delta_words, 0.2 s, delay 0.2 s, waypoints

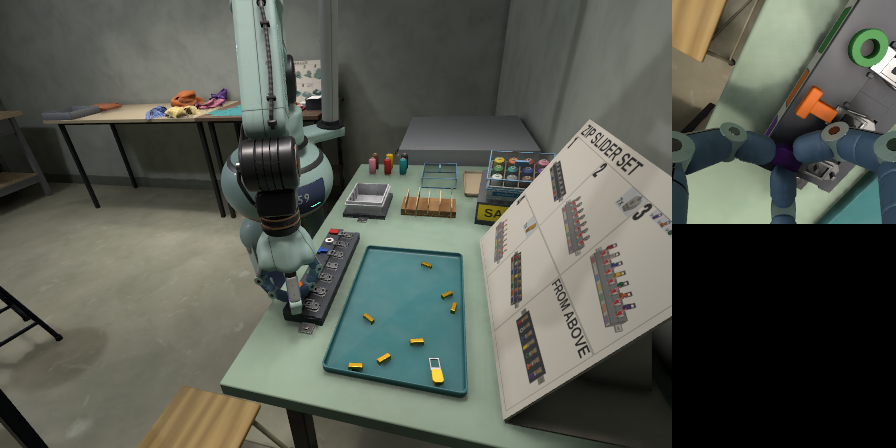R -105 407 474, -1 100 1, 96 1 -27, 15, tips 0 -15 132, 14 8 132, -13 7 132. Base. Camera 433, -4 48 88, 100 8 0

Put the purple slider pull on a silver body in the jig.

R down 1 tipaway 0 open 2t500498500i502501500m498501500 B500500499
